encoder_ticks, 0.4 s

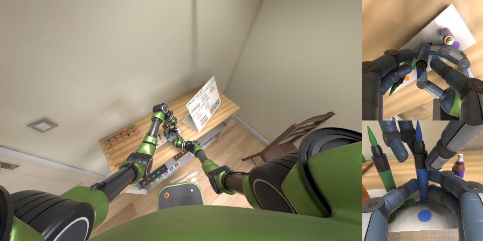R joints -11 4 50 107 -60 -35, 563 7 65, 88 46 -11, 46 -89 0, 8, tips 0 -12 144, 12 13 146, -12 13 146. L joints -19 24 69 32 -92 92, 569 8 109, 4 13 -99, -32 -94 -14, 23, tips 0 19 145, 12 -20 146, -12 -21 147. Torso joints 747. Base. Camera 103 -11 939, 53 -8 -84, -15 -99 0
1920,2098,2621,3263,1363,1652,8,0,-12,144,12,13,146,-12,13,146,1828,2320,2832,2414,1000,3096,23,0,19,145,12,-20,146,-12,-21,147,747,0,0,2048

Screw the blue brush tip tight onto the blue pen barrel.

1921,2098,2621,3262,1363,1652,0,0,11,132,12,-6,137,-12,-4,138,1809,2254,2930,2283,1256,3622,18,0,17,145,12,-17,146,-12,-18,147,747,0,0,2048
